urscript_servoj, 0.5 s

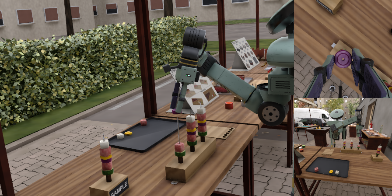R joints -1 122 -61 97 -69 105 71, 473 394 1093, 23 18 -96, 61 -79 0, 34. Torso joints 561. Base. Camera -79 1475 1437, 52 -82 -24, -86 -51 -9
servoj([-0.0162, 2.1292, -1.0643, 1.6969, -1.2099, 1.8355, 1.2346])
rq_move(183)
set_torso([0.561])
set_base([0.000, 0.000, 0.0000])

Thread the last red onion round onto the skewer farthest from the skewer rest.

servoj([0.0039, 2.0957, -1.0875, 1.7703, -1.2288, 1.7925, 1.2650])
rq_move(255)
